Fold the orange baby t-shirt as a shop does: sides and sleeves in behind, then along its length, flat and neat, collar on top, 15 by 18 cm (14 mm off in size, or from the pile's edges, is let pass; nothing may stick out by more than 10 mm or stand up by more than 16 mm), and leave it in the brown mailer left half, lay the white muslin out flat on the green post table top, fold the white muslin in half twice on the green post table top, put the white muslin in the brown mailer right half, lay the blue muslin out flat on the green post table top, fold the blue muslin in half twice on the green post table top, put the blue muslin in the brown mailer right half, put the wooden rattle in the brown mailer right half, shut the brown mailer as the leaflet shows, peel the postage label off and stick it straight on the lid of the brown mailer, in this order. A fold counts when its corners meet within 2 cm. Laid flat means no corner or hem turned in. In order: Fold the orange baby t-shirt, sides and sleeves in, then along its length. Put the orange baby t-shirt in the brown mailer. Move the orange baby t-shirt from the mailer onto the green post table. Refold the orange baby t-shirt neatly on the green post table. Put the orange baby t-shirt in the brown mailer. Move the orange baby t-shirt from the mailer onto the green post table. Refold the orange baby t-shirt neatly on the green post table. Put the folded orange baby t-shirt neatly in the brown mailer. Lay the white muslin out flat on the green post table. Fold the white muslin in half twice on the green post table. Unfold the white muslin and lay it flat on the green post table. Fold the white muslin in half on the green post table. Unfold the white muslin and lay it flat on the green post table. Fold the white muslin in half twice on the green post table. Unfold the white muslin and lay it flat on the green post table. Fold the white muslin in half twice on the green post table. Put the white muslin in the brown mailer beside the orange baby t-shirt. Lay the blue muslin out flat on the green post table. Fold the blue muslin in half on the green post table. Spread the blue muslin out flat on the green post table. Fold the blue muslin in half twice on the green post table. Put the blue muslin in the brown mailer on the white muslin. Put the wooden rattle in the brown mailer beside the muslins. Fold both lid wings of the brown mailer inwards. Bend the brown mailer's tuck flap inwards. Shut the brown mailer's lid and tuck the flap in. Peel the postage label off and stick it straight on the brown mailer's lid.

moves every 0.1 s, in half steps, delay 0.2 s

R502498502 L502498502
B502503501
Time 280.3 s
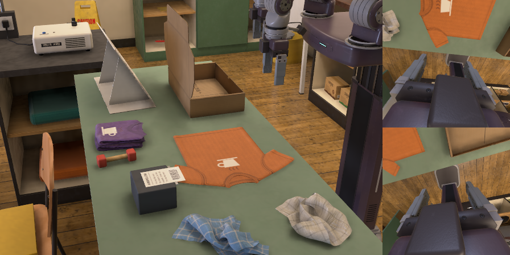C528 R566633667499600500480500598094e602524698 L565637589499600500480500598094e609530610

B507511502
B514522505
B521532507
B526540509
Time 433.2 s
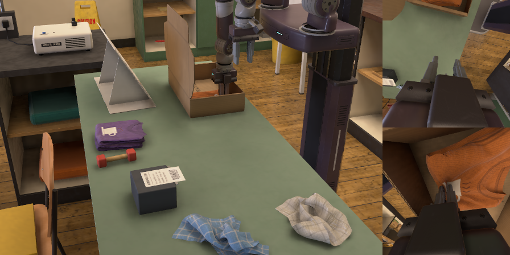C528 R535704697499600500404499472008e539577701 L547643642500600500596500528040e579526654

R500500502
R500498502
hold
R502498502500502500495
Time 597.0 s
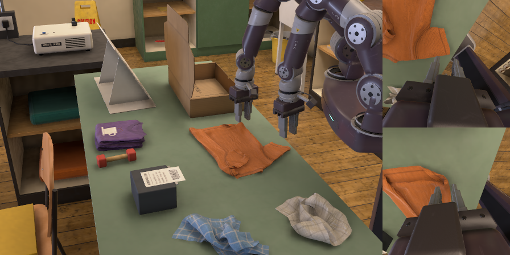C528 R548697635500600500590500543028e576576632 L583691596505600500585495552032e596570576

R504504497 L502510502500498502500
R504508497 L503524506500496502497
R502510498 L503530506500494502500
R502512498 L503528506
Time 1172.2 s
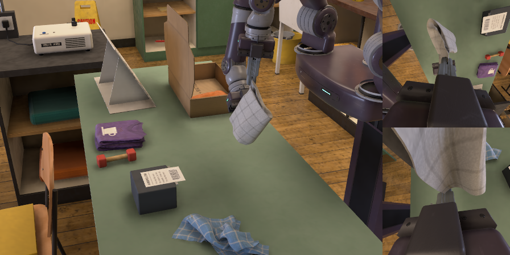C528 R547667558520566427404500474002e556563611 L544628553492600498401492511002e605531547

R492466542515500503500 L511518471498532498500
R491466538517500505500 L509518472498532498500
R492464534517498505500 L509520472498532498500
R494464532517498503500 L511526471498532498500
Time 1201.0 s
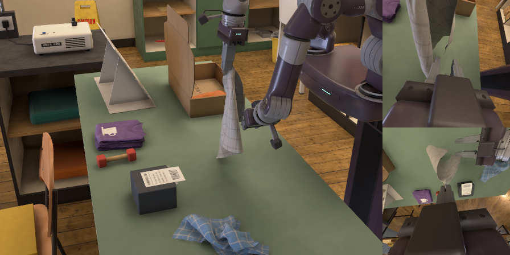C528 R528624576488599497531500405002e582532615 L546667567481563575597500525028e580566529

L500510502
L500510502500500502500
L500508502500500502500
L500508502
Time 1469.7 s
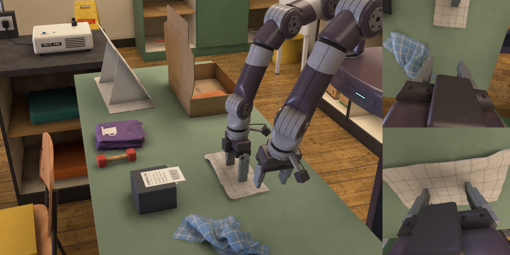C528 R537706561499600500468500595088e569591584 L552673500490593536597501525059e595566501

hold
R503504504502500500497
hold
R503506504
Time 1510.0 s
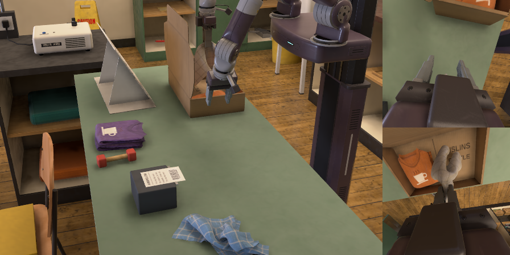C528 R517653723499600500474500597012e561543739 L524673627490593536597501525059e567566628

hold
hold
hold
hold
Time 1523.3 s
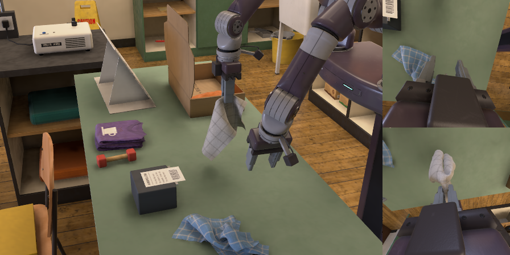C528 R529649569500600500475500597012e577557605 L546665506490592537597501524052e594565513

R506516501
R509522504
R511528506
R518532507
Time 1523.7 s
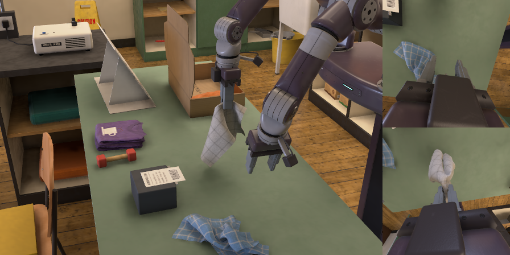C528 R529653567499600500475500597012e576559604 L546665504490593536597502524049e594565513

R522532508
R526530509
R529530511
R530530511
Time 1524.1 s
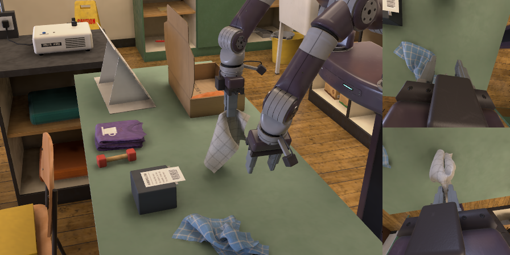C528 R532660568499600500475500597012e576561603 L546665504490593536597502524049e594565513

R530528511
R530530511
R530530511
R530530511
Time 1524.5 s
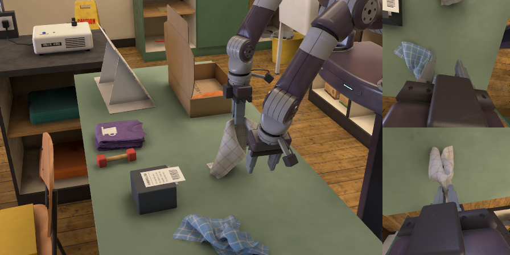C528 R539667570499600500475500597012e578562602 L546665504490593536597502524049e594565513

R529530511
R528530509
R530530511
R530528511
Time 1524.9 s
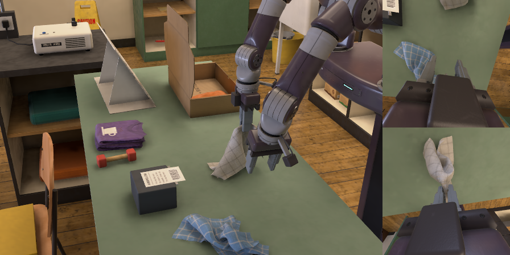C528 R545675572499600500475500597012e579564601 L546665504490593536597502524049e594565513

R530528511
R530530511
R530530511
R530528511
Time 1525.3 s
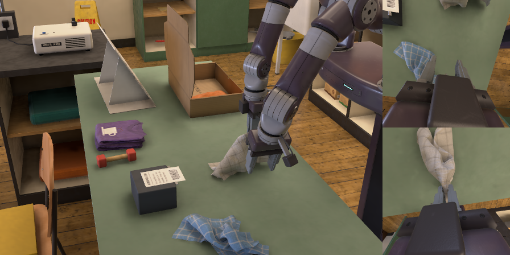C528 R552682574499600500475500597012e580566599 L546665504490593536597502524049e594565513

R530528511
R530528511
R530528511
R530528511
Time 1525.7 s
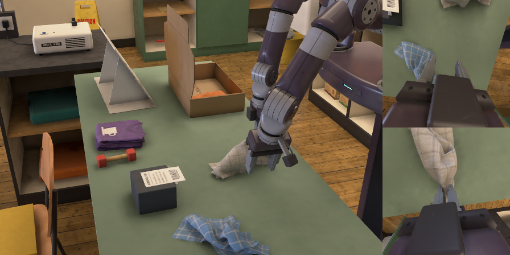C528 R558689575499600500475500597012e581569597 L546665504490593536597502524049e593565513

R530528511
R532526510
R532526510
R530524511500500500500
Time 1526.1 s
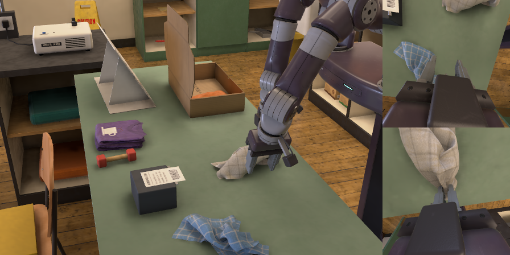C528 R565695577499600500475500597012e582573595 L546665504490593536597502524049e593565513

R528520509
R524514508
R518510507
hold
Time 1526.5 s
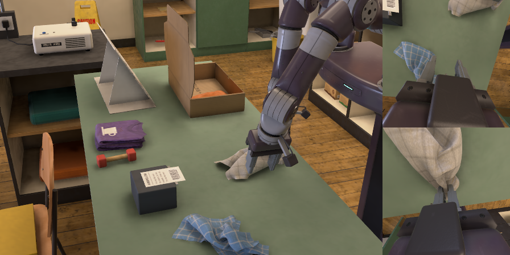C528 R571701579499600500475500597012e584576593 L546665504490593536597502524049e593565513

R505500503
hold
hold
hold
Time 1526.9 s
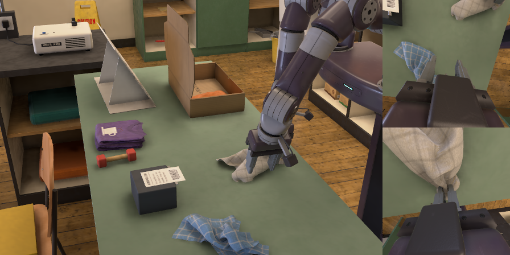C528 R573702579499600500475500597012e584577593 L546665504490593536597502524049e593565513

R500498502500500500510
R502498500500500500512
hold
R502498500500500500512
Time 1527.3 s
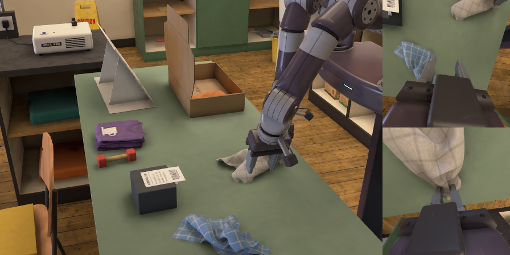C528 R573702579500600500475500597024e584577592 L546665504490593536597502524049e593565513

R502498500
R502494498 L501498504
R500482500 L500502508496500499500
R500470502500500500503 L501506514494500499500
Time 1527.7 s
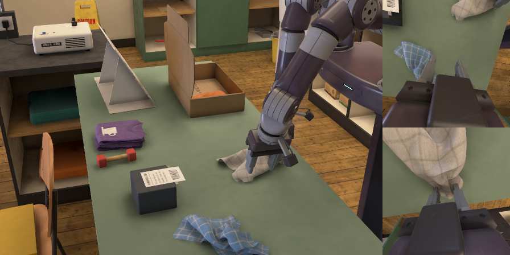C528 R573701578500600500475500597036e585577592 L546665504490593536597502524049e593565513

R498458502 L500510522494500499500
R496450501500498500500 L499512527491500498500
R492454501500488500500 L496512531489500498500
R486462503500478500500 L494514534489498498500
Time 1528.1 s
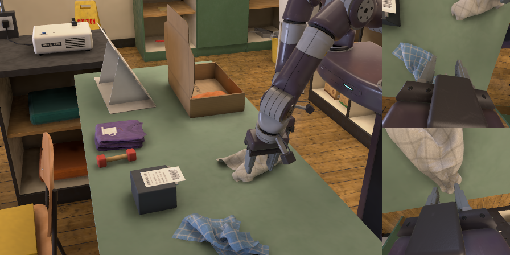C528 R572693578499600500474500597039e586569595 L545668508491595531597501523049e592565516

R476468504500470500500 L497514537489500498500
R468472504500466500503 L495514540489500498500
R462474505500466500500 L495514540489500498500
R459476508500466500500 L495512538489500498500
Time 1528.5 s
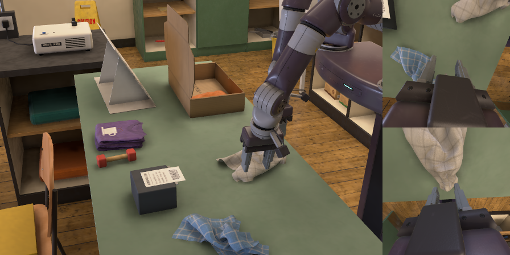C528 R567685579499600500454500589042e585563599 L544671516493597523597502524049e589564523

R455480511500466500500 L496510535491500498500
R455486511502466500500 L496512535491500498500
R456490506500466502500 L496512531491500498500
R460496505500466502503 L497510529491500498500
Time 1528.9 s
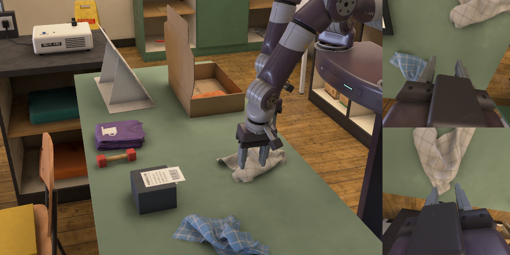C528 R557681580500600500432500573042e581562602 L542675524495599516597501524049e587564529

R464498505500466500500 L499508527492500500500
R465498507500466500500 L501508524494500499500
R467500506500466502500 L500508522496500499500
R466500502500466502500 L500508522496500499497
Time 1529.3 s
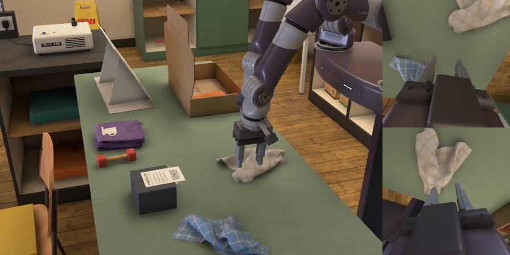C528 R548681581500600500415500553045e577564604 L541677530496599510597502524049e585565535

R466502502500466500500 L500508520494500499497
R464502505500466500500 L499508518494500499500
R464502505500466502500 L501506518496500499500
R466504504500466502503 L502506520496500499500
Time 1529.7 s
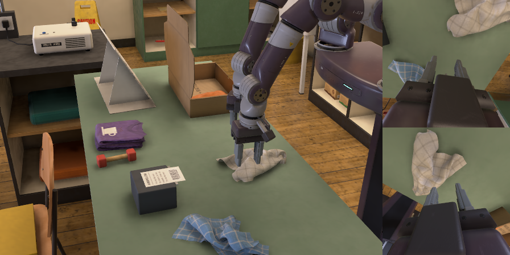C528 R540681582500600500404500528045e573567605 L541679534497600506597502524046e583566539

R466502502500466500500 L503506518494500499500
R468502502500466500500 L501506518494500499500
R470502504498470502500 L501506516496500499500
R472502503498474502500 L501506514496500499500
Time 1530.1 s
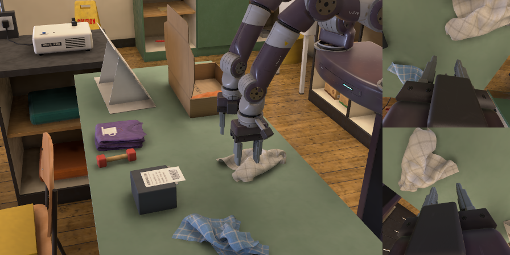C528 R532682582500600500400500501048e569571606 L541681538498600502597502524046e582567543

R478500502500478500500 L503504514496500499500
R484500503500484500500 L502502510
R492498501500492502500
hold
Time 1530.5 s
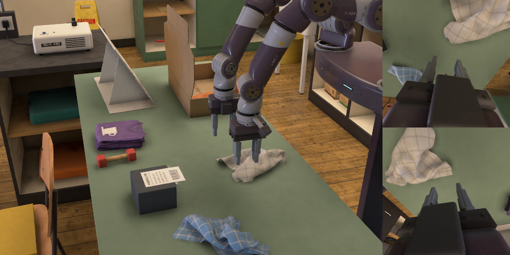C528 R527683583500600500401500484048e567573607 L541683541499600499597501524046e581568545

L502498502
hold
R502500502 L502500502
R504506499 L499506504
R506512497500500500497 L496512511500500500497
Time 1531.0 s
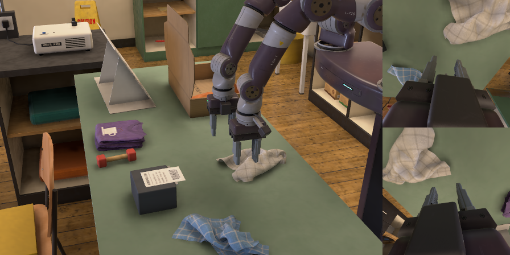C528 R526683583499600500401499483048e567573607 L541683541499600499597501524046e581569545

R509518494 L491516516500500498500
R511522492 L486522521
R512528490 L484528525
R514532489500502500495 L486530525502500498500
